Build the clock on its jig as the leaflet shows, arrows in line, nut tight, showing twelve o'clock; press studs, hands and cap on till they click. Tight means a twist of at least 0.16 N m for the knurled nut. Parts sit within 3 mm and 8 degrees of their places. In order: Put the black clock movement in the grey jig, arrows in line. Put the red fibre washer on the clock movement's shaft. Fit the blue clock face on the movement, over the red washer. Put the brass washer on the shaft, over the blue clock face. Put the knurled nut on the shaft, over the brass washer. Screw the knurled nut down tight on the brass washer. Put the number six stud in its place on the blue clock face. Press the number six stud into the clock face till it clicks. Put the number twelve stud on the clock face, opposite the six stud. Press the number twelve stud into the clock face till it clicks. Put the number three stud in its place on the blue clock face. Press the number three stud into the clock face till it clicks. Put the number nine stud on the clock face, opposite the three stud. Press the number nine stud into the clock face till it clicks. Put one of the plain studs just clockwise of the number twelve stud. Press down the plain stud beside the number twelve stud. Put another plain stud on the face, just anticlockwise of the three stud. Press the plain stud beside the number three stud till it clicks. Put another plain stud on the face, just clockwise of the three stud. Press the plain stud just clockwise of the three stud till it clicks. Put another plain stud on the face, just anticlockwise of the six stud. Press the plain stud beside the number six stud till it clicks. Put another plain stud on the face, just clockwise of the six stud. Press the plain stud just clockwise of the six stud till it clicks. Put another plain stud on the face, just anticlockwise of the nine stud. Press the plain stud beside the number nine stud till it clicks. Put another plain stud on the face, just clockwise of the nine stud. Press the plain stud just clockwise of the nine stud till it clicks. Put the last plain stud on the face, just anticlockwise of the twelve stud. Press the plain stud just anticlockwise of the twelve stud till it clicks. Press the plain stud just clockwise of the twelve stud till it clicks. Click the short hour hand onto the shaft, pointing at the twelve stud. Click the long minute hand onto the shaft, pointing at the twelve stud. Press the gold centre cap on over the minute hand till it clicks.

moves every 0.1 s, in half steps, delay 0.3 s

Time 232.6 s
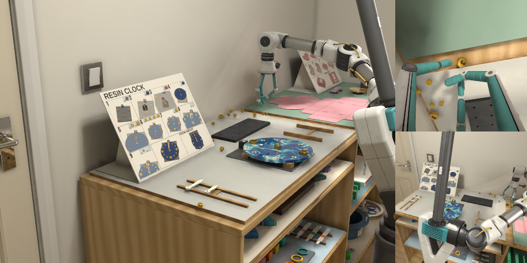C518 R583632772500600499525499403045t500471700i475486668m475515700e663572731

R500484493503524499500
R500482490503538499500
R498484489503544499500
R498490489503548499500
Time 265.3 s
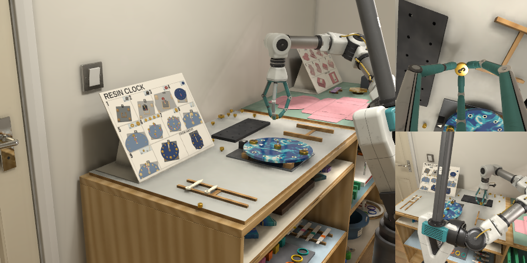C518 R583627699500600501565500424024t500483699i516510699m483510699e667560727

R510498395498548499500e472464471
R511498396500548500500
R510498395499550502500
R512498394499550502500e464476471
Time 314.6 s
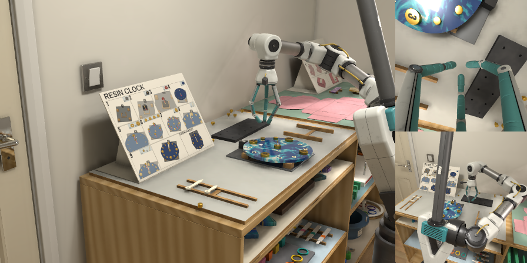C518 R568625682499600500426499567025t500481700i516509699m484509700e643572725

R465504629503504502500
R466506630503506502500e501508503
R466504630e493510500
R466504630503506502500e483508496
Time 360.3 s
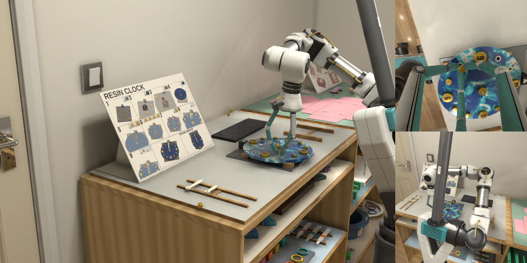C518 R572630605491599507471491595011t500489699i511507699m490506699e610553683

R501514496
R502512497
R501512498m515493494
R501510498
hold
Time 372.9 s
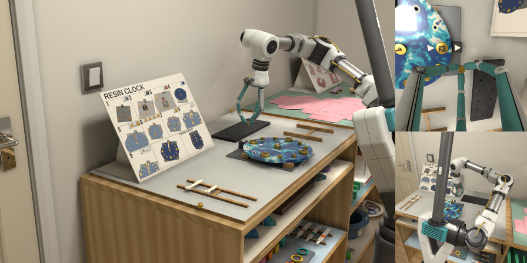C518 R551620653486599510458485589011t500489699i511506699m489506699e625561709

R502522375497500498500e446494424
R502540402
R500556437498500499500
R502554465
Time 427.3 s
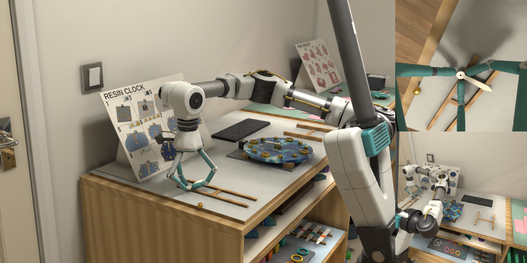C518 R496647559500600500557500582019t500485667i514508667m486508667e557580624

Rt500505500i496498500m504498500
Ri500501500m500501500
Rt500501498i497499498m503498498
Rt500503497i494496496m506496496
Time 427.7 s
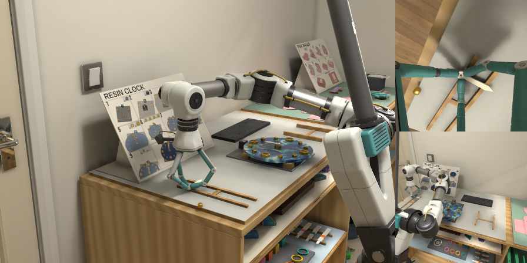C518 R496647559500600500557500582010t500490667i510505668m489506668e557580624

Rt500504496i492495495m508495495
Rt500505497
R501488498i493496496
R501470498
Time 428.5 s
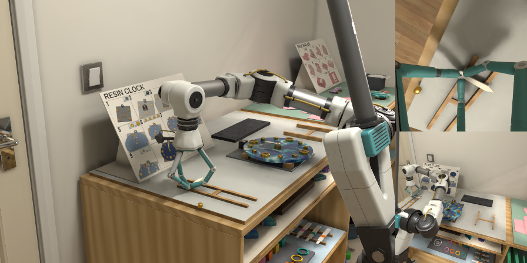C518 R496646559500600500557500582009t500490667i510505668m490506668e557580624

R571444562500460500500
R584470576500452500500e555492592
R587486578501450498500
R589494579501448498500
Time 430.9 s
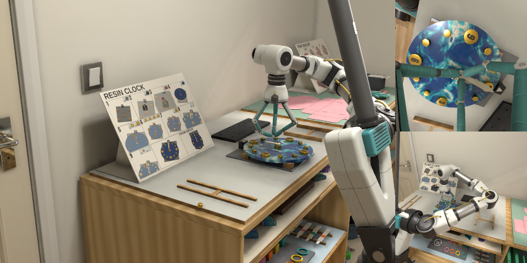C518 R570629626499600499424500565009t500491667i510505668m490506668e636581681

hold
hold
hold
hold
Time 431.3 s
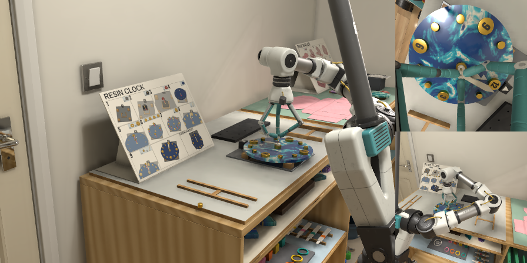C518 R574631629500600499419500558009t500491667i510505668m490506668e641583681

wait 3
R498502496t500508496i489494494m510494494
R499508494500498500500t500509495i488493493m512493493
R501512496
R501512496
R501512498
R500512497
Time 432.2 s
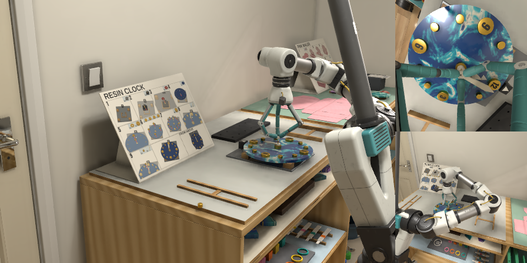C518 R574632629500600499419500558009t500491667i510505668m490506668e641584681

R500514497
R500512497
R500508497
hold
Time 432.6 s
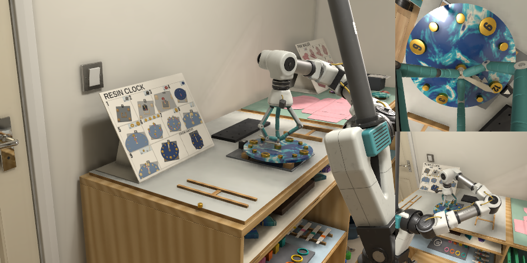C518 R574634629500600499418501558009t500491667i510505668m490506668e641585682

hold
R500504497t500514492i482490488m518490488
R500508497t500518488i477487483m523487483
R500512497500498500500
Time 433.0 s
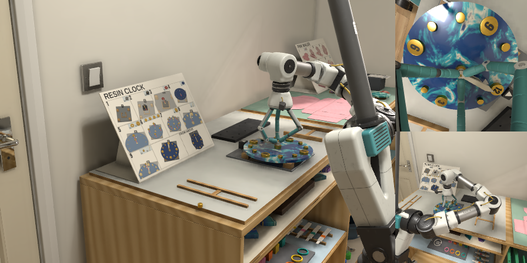C518 R574636629500600499418500558009t500491667i510505667m490506667e641586682

R500514497m523486483
R500516497
R501518498
R500518500
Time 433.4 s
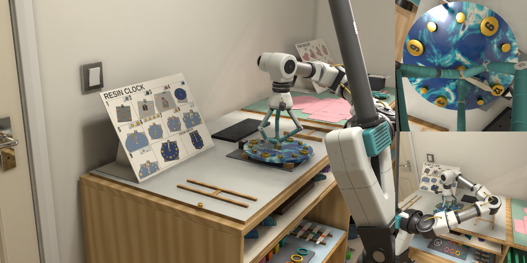C518 R574636629500600499418500557009t500491666i510506667m489507667e641586682

R500516500
R500510500
R500504500
R501496498
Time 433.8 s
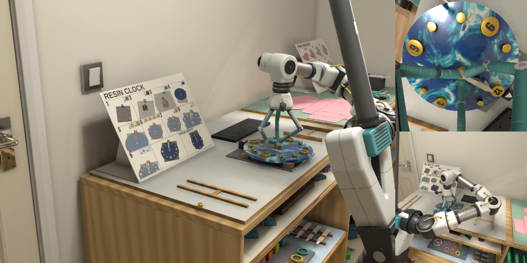C518 R574637629500600499418500557009t500491665i510506666m489507666e641586682

R501492498
R501490498
Rt500518488
hold
hold
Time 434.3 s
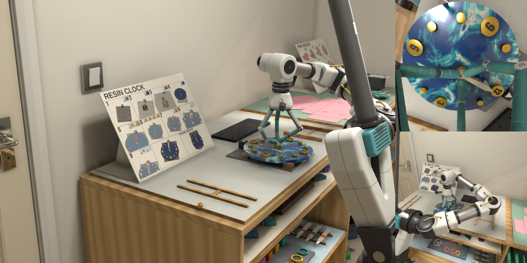C518 R574636629500600499418501557009t500491665i510506667m489506667e641586682

hold
Ri478487484m522487484
Rt500509495i489493494m511493494
Rt500499500i499500500m501500500
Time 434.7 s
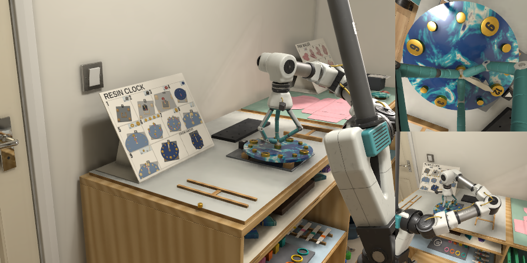C518 R574636629500600499418501557009t500491666i510506667m489506667e641586682

Ri501500500m499500500
Rt500498500i501501500m498501500
Rt500494501i505503500m495503500
Rt500493501i505503500m496503500
Rm497502500
Rt500497501i502501500
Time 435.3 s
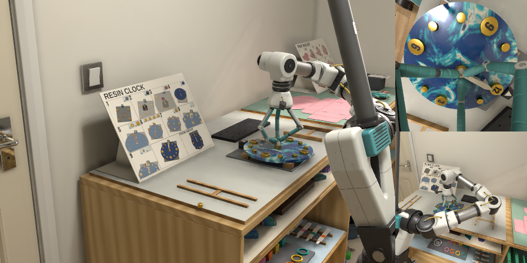C518 R574635629500600499418500557010t500490666i510506667m489506667e641586682

hold
hold
R500494497
R500484497
R500474497
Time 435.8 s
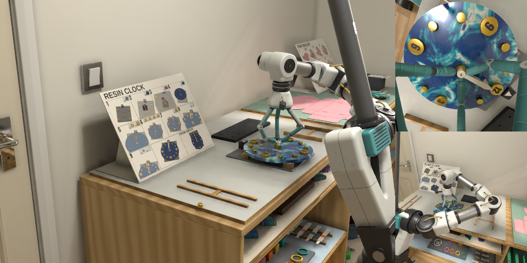C518 R574636629500600499418501557023t500482667i515509667m485509667e641586682

R500464497e501484496
R501456496e502482497
R501452496e501480496
R501458496
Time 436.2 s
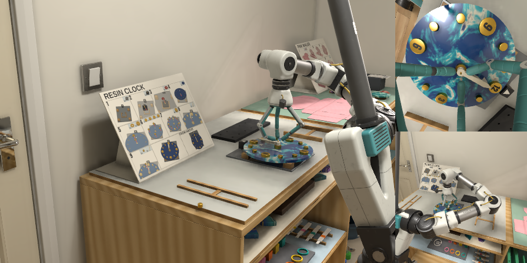C518 R574633629500600499418500557023t500482667i515509667m485509667e641585682

R500472497
hold
hold
hold
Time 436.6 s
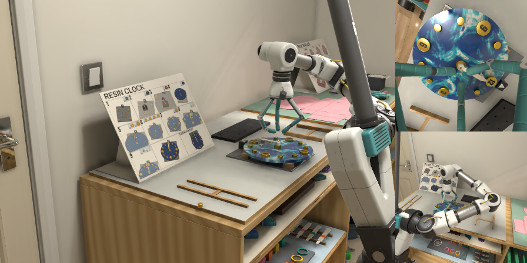C518 R574626629500600499418500557023t500482667i515509667m485509667e640581681

R499498494m499500500
R486500475
R469504454
R446508423499500502500e420484488
R431510400e394474477
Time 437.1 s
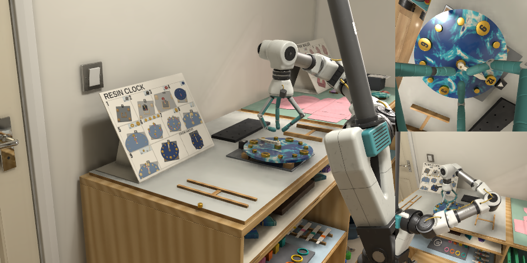C518 R574626629500600499418501557023t500482667i515509667m485509667e640581681

R419512385499500504500e380474470
R417512378e369474457
R415514377499500504500e371480451
R415512377e375482445
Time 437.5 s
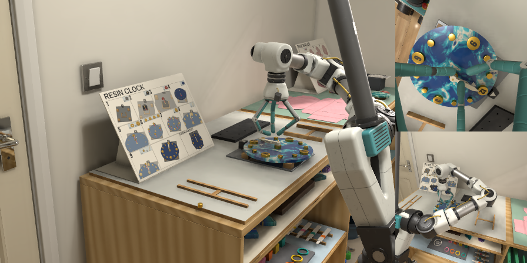C518 R567627620500600499418500557023t500482667i515509667m484509667e628578679

R415512377497500505500e381484436
R415512377e386486430
R415512377e392486424
R415514377498500506500
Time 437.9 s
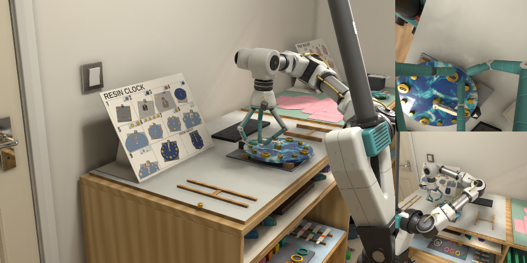C518 R553629600499600499418499557023t500482667i515509667m484509667e605573670

R414514379
R415512377498500506500
R417512378
R415514377e419500397
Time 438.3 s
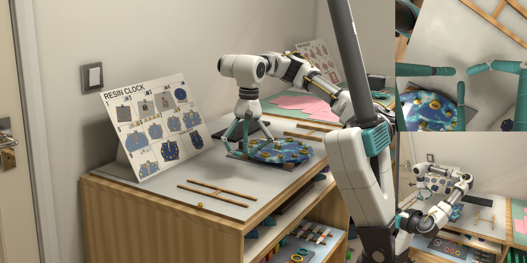C518 R538632581497600498418499557023t500482667i515509667m484509667e586569657

R416514380499500504500
R416514380498500506500
R419516382
R423520390498500506500
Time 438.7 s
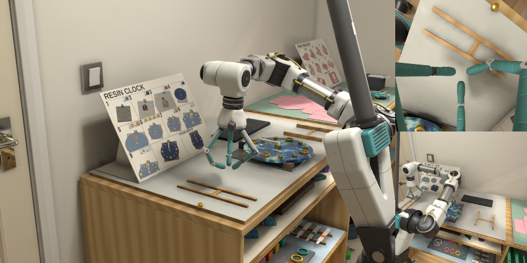C518 R524634561496600498418498557023t500482667i515509667m484509667e570569640

R438532410
R455542435
R476536461
R489520480
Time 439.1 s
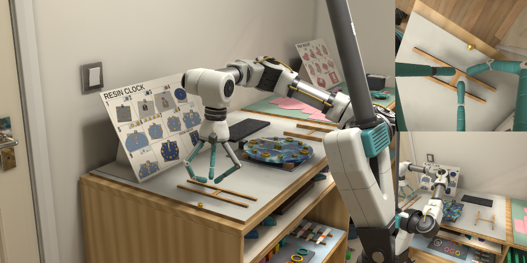C518 R511637543494600497418497557023t500482667i515509667m484509667e559570621

hold
R500500497499500502500
hold
hold
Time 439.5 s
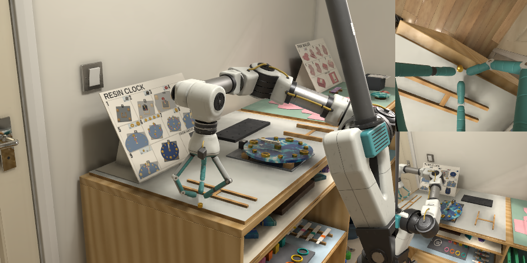C518 R504642534493600497418496557023t500482667i515509667m484509667e555573613

R503498500
R503500500
R504512498
R506524499
R506532499
R504530498
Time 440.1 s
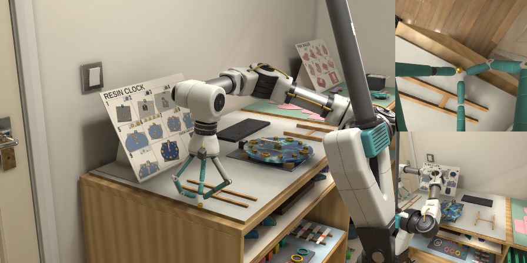C518 R504643534492600497418495557023t500482667i515509667m484509667e555573613

R503520500
hold
hold
hold
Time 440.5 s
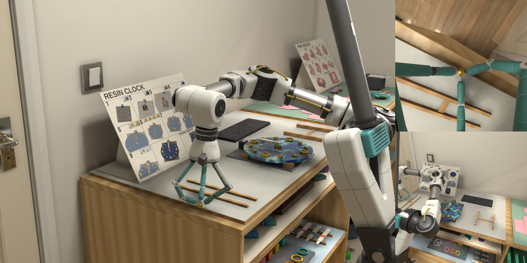C518 R505647534492600497418496557023t500482667i515509667m484509667e555575614

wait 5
Rt500505500i496498500m504498500
hold
Rt500505500i496498500m504498500
Rt500505500i496497500m504498500
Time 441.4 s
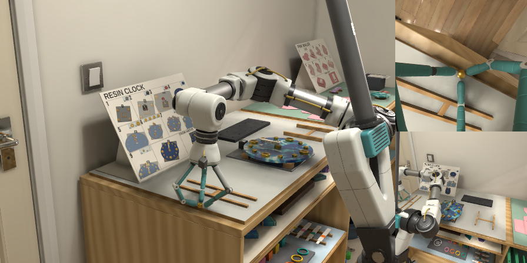C518 R505649534492600497418496557023t500482667i515509667m484509667e554576614

Rt500505500i496497500m504498500
Rt500505500i496498500m504498500
R503500500t500500499i498499499m501499499
Rt500502498i495498497m504498497
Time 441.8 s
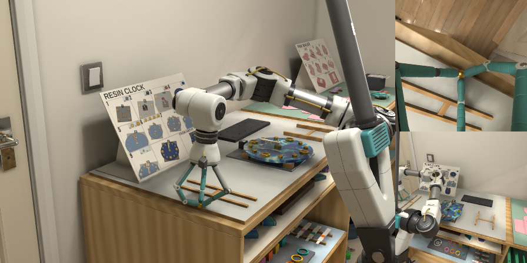C518 R505649534492600497418496557010t500490667i510506667m489506667e554576614

Rt500503498i494497496m505497497
hold
R501490498i493497496m506497497
R501472498t500503498m507497496
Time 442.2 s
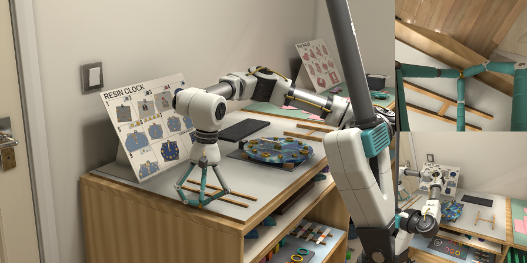C518 R505649534492600497418496557008t500492666i510505668m490506667e555576614

R501444498i492496495
R503412500t500502499i495498497m505498497e515458496
R515400518e524450512
R535404544
R555428575m505499498
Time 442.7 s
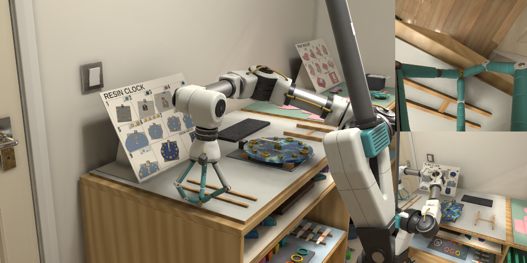C518 R505645534492600497418496557007t500492666i509505667m490505667e555575614

R572456596
R581478608
R584490610
R583496612502500497500i494497496e569506611
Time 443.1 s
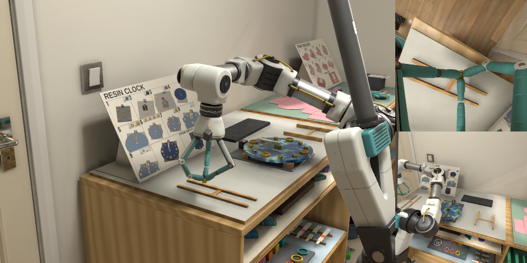C518 R509630540492600497418495557007t500492667i509505667m490505667e560567619

R583498612i493497496m506497497e577508610
R583498612t500503498i492497495e584512607
R583498612e589518604
R583498612e595524601
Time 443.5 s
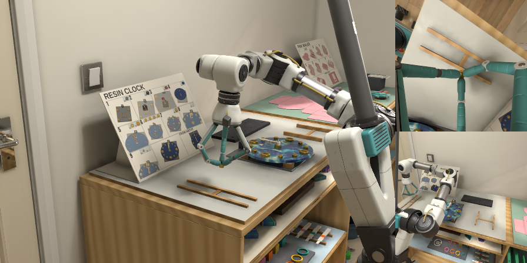C518 R522628558491600496418495557007t500492667i509505667m490506667e570566638

R582498609501500496500t500501500i495498497m505499498e600526594
R582498609t500502499i494498496m506498497e608528590
R582498609t500501500i494498497m505499498
R582498609
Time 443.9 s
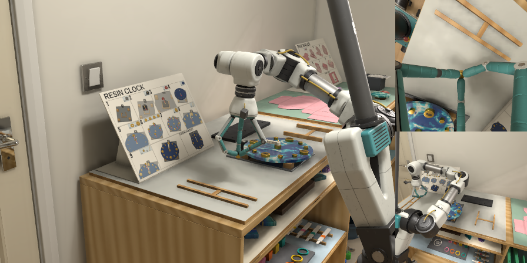C518 R535628576492600497418495557007t500492666i509505667m490506667e584568655

R581498611502500497500
R581498611e632538563
R583500612e634540552
R582498609e642540545
